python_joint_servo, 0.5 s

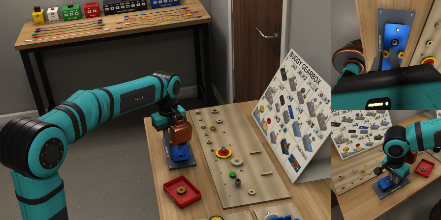R joints 10 1 106 0 72 124, 652 -100 62, 0 0 -100, 72 -69 0, 20. Camera -428 -597 928, 77 36 -53, 37 -93 -10
arm.servo_j([0.166, 0.026, 1.857, -0.004, 1.255, 2.169])
arm.gripper.move(0.020)

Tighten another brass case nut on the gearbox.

arm.servo_j([0.166, 0.028, 1.855, -0.002, 1.260, 2.200])
arm.gripper.move(0.030)
